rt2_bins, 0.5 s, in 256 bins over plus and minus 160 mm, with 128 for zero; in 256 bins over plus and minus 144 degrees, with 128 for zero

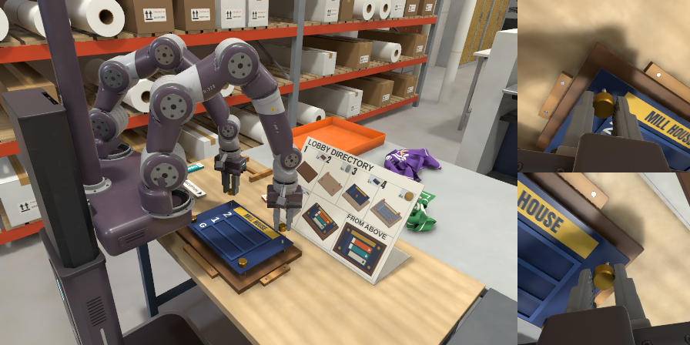R 340 -323 106, 0 0 -100, 77 -64 0, 24. L 342 -70 106, 0 -1 -100, 39 -92 1, 24. Base. Camera -257 -897 714, 58 67 -47, 76 -65 2

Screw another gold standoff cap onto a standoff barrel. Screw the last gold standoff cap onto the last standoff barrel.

0 126 121 105 128 128 128 255 124 123 105 128 128 128 251 128 128 128
